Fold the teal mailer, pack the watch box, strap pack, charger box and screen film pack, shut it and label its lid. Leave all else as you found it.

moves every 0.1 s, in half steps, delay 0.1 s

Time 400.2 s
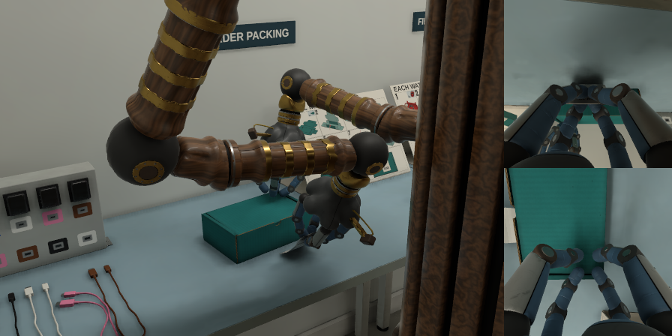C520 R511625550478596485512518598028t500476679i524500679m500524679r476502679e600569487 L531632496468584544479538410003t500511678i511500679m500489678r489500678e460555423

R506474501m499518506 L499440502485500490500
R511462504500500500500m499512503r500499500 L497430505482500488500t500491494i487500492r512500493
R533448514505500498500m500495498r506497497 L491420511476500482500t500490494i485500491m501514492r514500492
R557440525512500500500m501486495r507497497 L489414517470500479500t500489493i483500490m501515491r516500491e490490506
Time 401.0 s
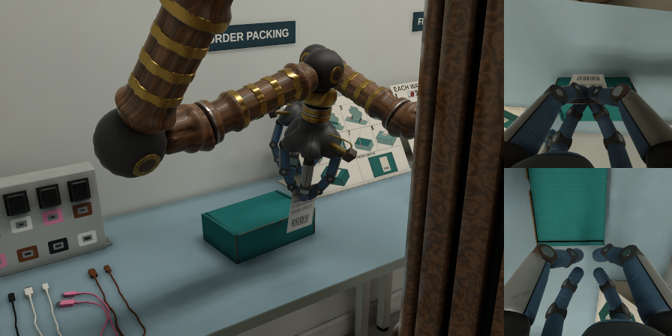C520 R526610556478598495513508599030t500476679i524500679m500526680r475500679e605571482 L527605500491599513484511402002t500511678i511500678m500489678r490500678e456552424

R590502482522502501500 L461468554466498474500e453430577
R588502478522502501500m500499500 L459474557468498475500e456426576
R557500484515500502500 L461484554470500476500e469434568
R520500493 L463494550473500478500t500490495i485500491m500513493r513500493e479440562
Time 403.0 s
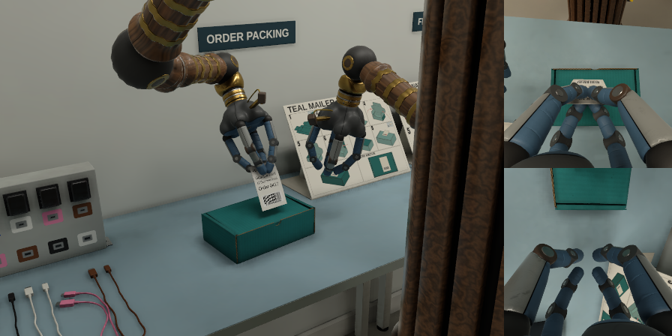C520 R547610553477596513514490598028t500476679i524500679m500524679r476500679e618574459 L504603531534582454478460411003t500511678i511500679m500489679r489499679e454526464

hold
hold
R490502490504502500500 L506512490
R478506478510502503500 L508524482
R474508472511502504500 L505526487
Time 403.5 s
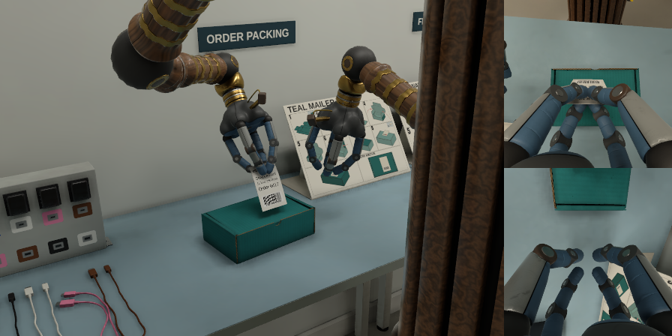C520 R547611552477596515515489598028t500476679i524500679m500524679r476500679e618574458 L504604531534582454478460411003t500511678i511500679m500489679r489499679e454526464

R474506472512502502500 L497522501
R473506474512502502500 L490522513
R474508477511500504500 L484522521
R474508477511500504500 L483522523
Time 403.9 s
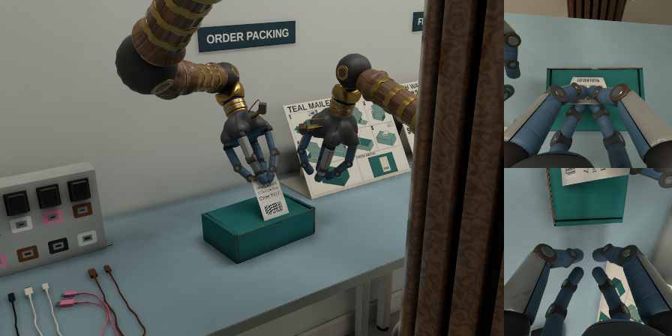C520 R541612547476594523517480597028t500476679i524500679m500524679r476500679e621574452 L504610531534582454477460411003t500511678i511500679m500489679r489499679e456528464

R475508475511502504500 L485524519
R473506474511502504500 L490526515t501491494i485499490m501513492r513500492
R474506472512502502500 L490528513i486499491m501512493r512500493
R475508475512502502500 L491532511t501492495i487499492m501511494r511500494
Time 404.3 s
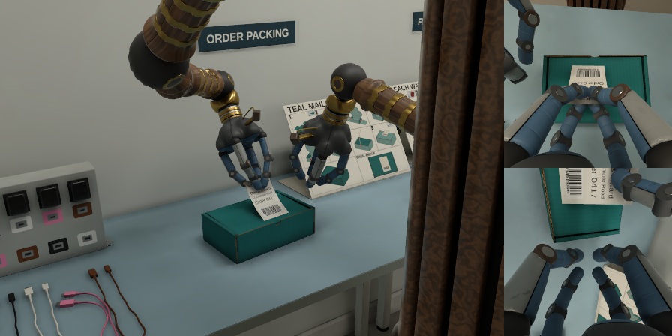C520 R534614541473591532518472594028t500476679i524500679m500524679r476500679e624573445 L500616536534582454477460411003t500511678i511500679m500489679r489499678e462526470

R476508477511500504500 L493530508
R485504485 L496518503i486499492m501512494r512500493
Li487499492m501511494r511500493
hold
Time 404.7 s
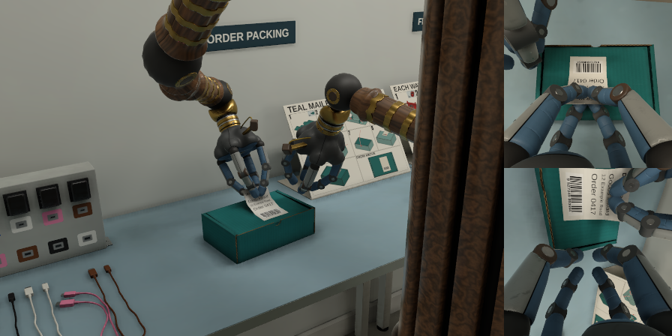C520 R530616538472588538519467592028t500476679i524500679m500524679r476500679e626573442 L499622538534582454477460411003t500511678i511500679m500489679r489499679e466527473

hold
L501498498
R497500496
R473506483
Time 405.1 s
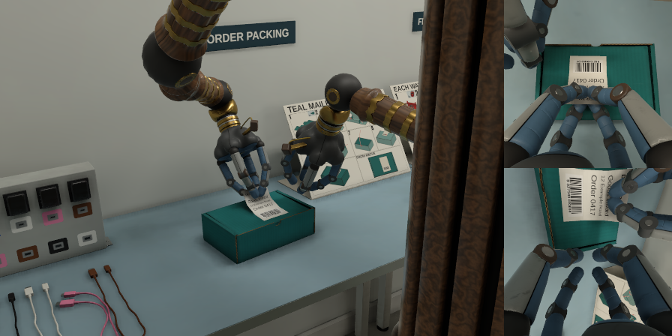C520 R530615538472588538519467592028t500476679i524500679m500524679r476500679e626573442 L499622538534582454478460411003t500511678i511500679m500489679r489499678e466527472

R449510469
R442510465
R446512465
R451512468
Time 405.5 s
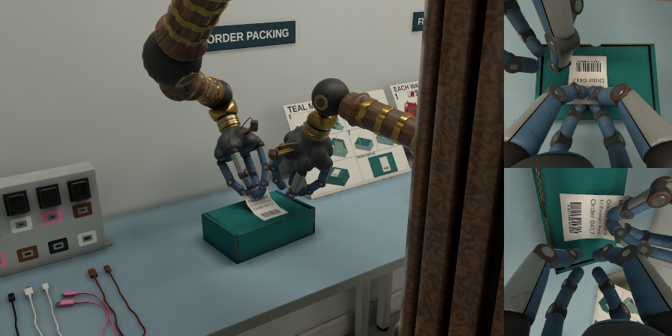C520 R521618533472588538519466592028t500476679i524500679m500524679r476500679e624573445 L499622538534582454478460411003t500511678i511500678m500489679r489499678e466527472

R456512471
R464512478
R471512482
R484514487
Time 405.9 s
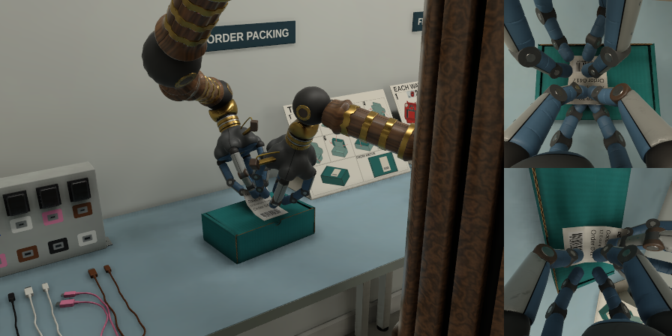C520 R511620527472588538519466592028t500476679i524500679m500524679r476500679e621574449 L499622538534582454478460411003t500511678i511500678m500489679r489499678e466527472

R491514491
R497514496
R501514498
R503512499
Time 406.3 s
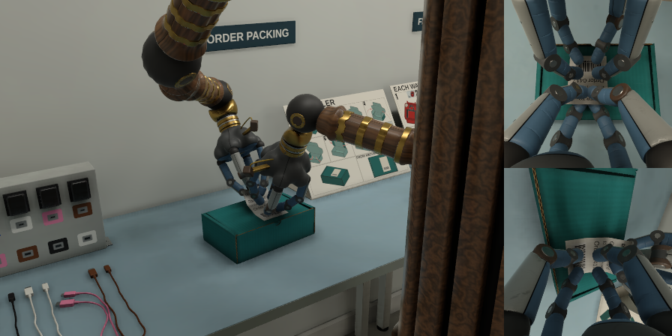C520 R508624525472588538519467592028t500476679i524500679m500524679r476500679e620574450 L499622538534582454478460411003t500511678i511500678m500489679r489499678e466527472

R501510498
Rt500498501
R502508501
Rt500496502r499498501
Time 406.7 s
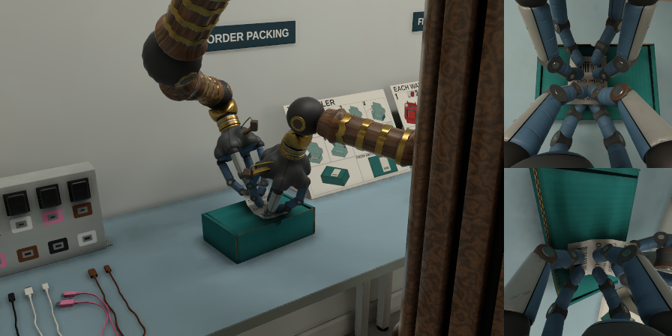C520 R508625525472588538519467592025t500479677i524500679m500524679r477501678e620574450 L499622538534582454478460411003t500511678i511500678m500489679r489499678e466527473

Rr498498501
Rt500495503r498497501 Lt501494497i490499495m500509496r508500496
Rt500494503 Lt500498499i497500498m500503498r503500498
Rr497497501 Lt500501500i501500500m500499500r499500500
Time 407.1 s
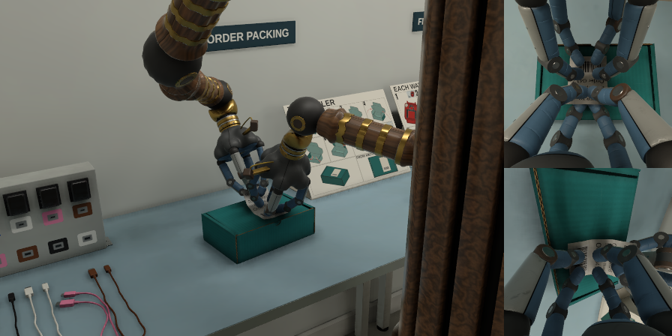C520 R508625525471588537519467592025t500479677i524500679m500524679r478501678e620574450 L499622538534582454478460411003t500511678i511500679m500489679r489499678e466527473

Rt500493503r497497501 Lt500501500i501500500r499500500
Rt500493504 Lt500502500i502500500m500498500r498500500
Rt500492504r496498502 Lt500502500i502500500m500497500r498500500
Lt500506500i506500500m500493500r495500500
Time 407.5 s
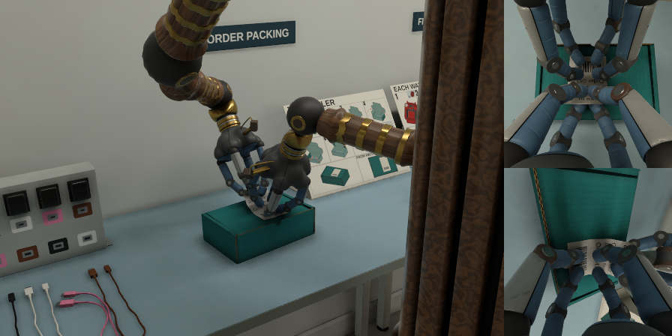C520 R508625525471588537519467592026t500478678i524500679m500524679r477500678e620574450 L499622538534582454478460411006t500513679i513500679m500487679r487499679e466527473

Rt500492504 Lt500511500i511500500m500486500r490501500
Rt500491504 Lm501484500r490501500
Rr496499502 Lm502485500
Rt500491504 Lm501490500
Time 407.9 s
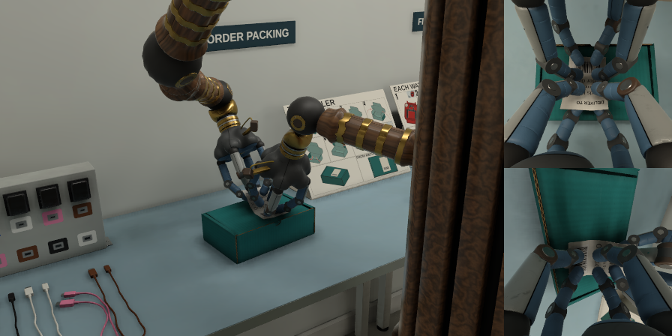C520 R508625525471588538519467592026t500478678i524500679m500524679r477499678e620574450 L499622537534582454477460411025t500522678i521500679m499478678r479500679e466527473

Rt500490504r495499502 Lm501493501
Li502501500m501496501
Rr495500502 Lm501498501
Rt500489505m501501500 Li502501501m501499502
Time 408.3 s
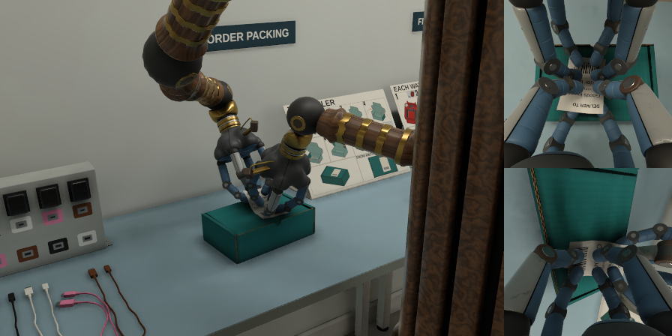C520 R508625526472588538520466592026t500478678i524500679m499523679r477499678e620574450 L499622537534582454477460411034t500524678i523500678m500470678r475500679e466527473

Rr494500503 Lm501501501
L499496502i502500501m501502501
Rt500488505 L498498503m499505499
Rr494501503 L495498504
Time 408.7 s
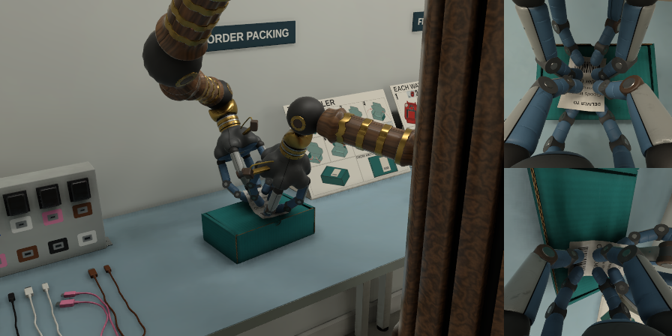C520 R508625526471588538520467592027t500478678i524500679m500524679r477499678e620574450 L499622538534582454477460411034t500524678i525500679m501471679r475500679e466526473

L494496506i499500500m499503500
Rt500488505 L492496510m500502500
Rt500487505r493501503 L490494515
L488492518
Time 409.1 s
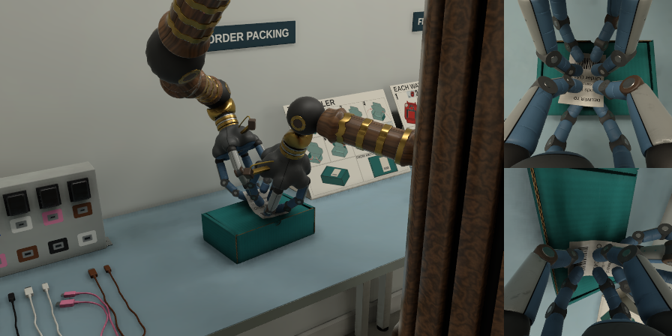C520 R508625526472588538520467592027t500478678i524500679m500524679r477499678e620574450 L497621540534582454477460411030t500524678i525500679m500475679r475500679e468524476

Rr493501503 L485490519
Rt500486505r493501503 L485486519503500504500
Rr493501503 L480476519508500507500e481480501
L477468517513500510500e456482485
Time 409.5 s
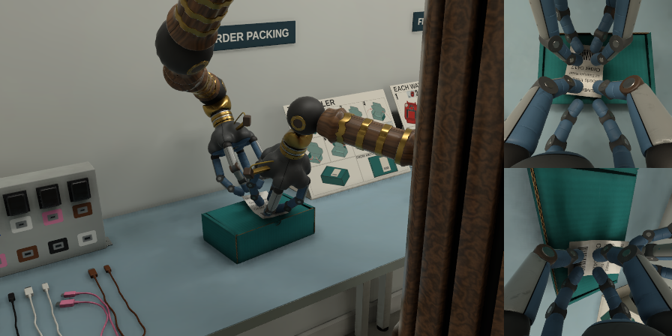C520 R508625526471588538520467592027t500477678i524500679m500524679r476500679e620574450 L494620544534583455478460411030t500524678i525500679m500475679r475500679e471522479

L482476508510500508500
Rr493501503 L496490500
hold
hold
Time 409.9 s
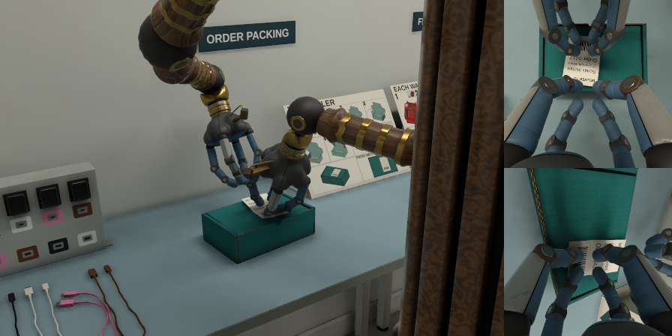C520 R508625526472588538520466592028t500477678i524500679m500524679r476500679e620574450 L490615547529587460480465409030t500524678i525500679m500475679r475500679e464520477

hold
hold
L500498496
hold
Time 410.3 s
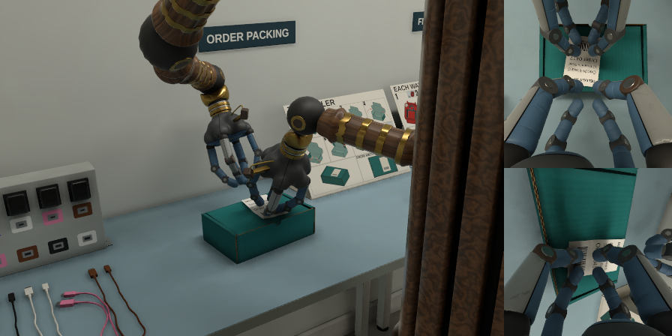C520 R508625526471588538520466592028t500477678i524500679m500524679r476500679e620574450 L490615547529587460480464409030t500524678i525500679m500475679r475500679e464520477

Rt500487505
hold
hold
R503508490500484500500
